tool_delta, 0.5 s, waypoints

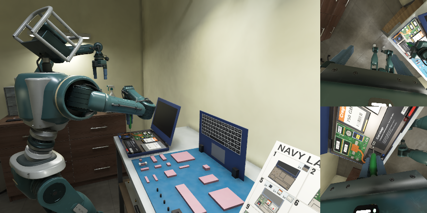R -200 363 1176, 0 100 0, -50 0 -87, 17. L -430 84 1362, 0 100 0, 79 0 -62, 110. Base. Camera 490, 0 21 98, 100 1 0

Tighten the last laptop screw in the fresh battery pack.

R504507490500500457484 L500500500 B500500500
